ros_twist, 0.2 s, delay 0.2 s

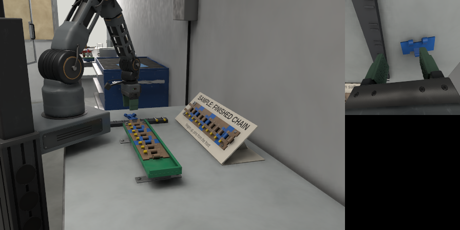R 424 42 69, 0 0 -100, 37 93 -1, 62. Base. Camera -567 -982 459, 75 59 -29, 62 -78 2

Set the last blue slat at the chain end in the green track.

twist: {linear: {x: 0.019, y: 0.020, z: -0.046}, angular: {x: 0.01, y: 0.01, z: 0.01}}
gripper: {position: 0.062}
cmd_vel: {linear: {x: 0.000, y: 0.000}, angular: {z: 0.00}}
